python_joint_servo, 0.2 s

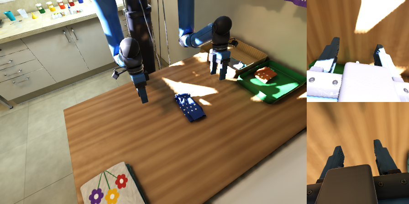R joints -1 -2 134 -2 -114 -85, 436 -219 102, 32 -3 -95, 94 -9 32, 60. L joints -4 5 125 2 -113 -95, 480 179 95, 30 -5 -95, -94 18 -30, 68. Torso joints 624. Base. Camera 876 -327 601, -60 21 -77, 43 90 -8
right.servo_j([-0.010, -0.027, 2.346, -0.035, -1.996, -1.481])
right.gripper.move(0.060)
left.servo_j([-0.078, 0.089, 2.188, 0.029, -1.970, -1.663])
left.gripper.move(0.068)
torso.move(0.624)
base.move(0.000, 0.000, 0.000)

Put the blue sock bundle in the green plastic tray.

right.servo_j([0.094, -0.020, 2.340, 0.015, -2.005, -1.596])
left.servo_j([-0.187, 0.131, 2.125, -0.007, -1.965, -1.561])
